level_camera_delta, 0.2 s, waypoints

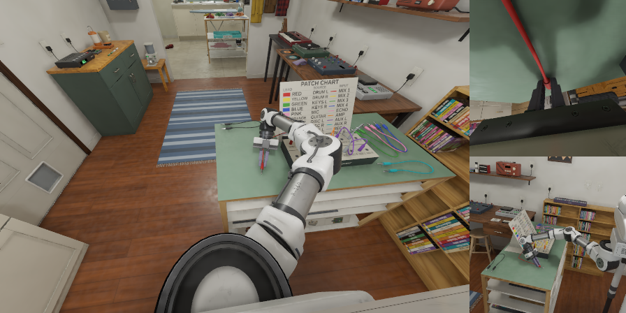R 132 579 468, -11 76 -63, 99 0 -17, 13. Base. Camera 1358, 0 75 66, 100 0 0

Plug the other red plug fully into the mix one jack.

R504465503509498498487 B500500500
